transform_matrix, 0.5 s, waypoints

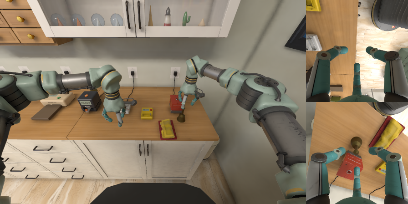R 646 -195 154, -1 0 -100, 0 100 0, 66, tips 0 -41 147, 36 21 146, -36 21 146. L 498 187 164, 0 6 -100, -84 -54 -3, 52, tips 0 34 146, 30 -17 146, -30 -17 146. Camera 114 3 592, 78 1 -63, 1 -100 0
right matrix: -1.000 0.000 -0.009 0.646 0.000 1.000 -0.001 -0.195 0.009 -0.001 -1.000 0.154; gripper: 0.066; thumb: 0.000 -0.041 0.147; index: 0.036 0.021 0.146; middle: -0.036 0.021 0.146
left matrix: 0.545 -0.838 -0.001 0.498 -0.837 -0.544 0.059 0.187 -0.050 -0.031 -0.998 0.164; gripper: 0.052; thumb: 0.000 0.034 0.146; index: 0.030 -0.017 0.146; middle: -0.030 -0.017 0.146

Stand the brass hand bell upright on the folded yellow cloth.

right matrix: -1.000 0.000 -0.001 0.649 0.000 1.000 0.000 -0.194 0.001 0.000 -1.000 0.152
left matrix: 0.546 -0.838 -0.003 0.497 -0.836 -0.545 0.063 0.190 -0.055 -0.031 -0.998 0.165; index: 0.030 -0.018 0.146
